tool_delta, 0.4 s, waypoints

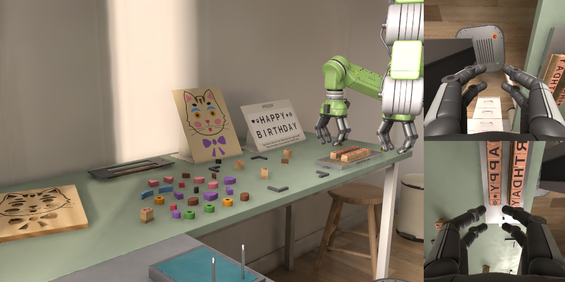R 426 326 1454, 0 100 0, 66 0 -75, 27, tips 19 -22 147, 18 21 146, -18 22 146, -18 -22 146. L 596 321 1321, 0 100 0, -65 0 76, 28, tips 19 22 147, 18 -22 146, -18 -21 147, -18 21 147. Base. Camera 1170, 0 22 98, 100 0 0

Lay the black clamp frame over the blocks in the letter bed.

R500500500500500500501t500500500i500499500m500499500r500500500 L500500500500500500499t500500500i500501500m500500500r500500500 B546544483
